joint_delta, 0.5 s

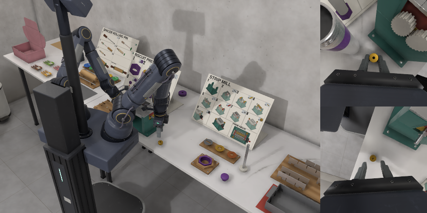R joints 57 19 33 144 -73 29 -66, 237 -297 85, 0 0 -100, 96 29 0, 41. L joints 3 55 12 125 18 -14 100, 384 30 20, 22 -43 -88, -89 -46 0, 27. Torso joints 562. Base. Camera -879 -945 1148, 71 41 -57, 50 -87 0

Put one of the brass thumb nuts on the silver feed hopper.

R495592448495292501653500 L500500500500500500500474
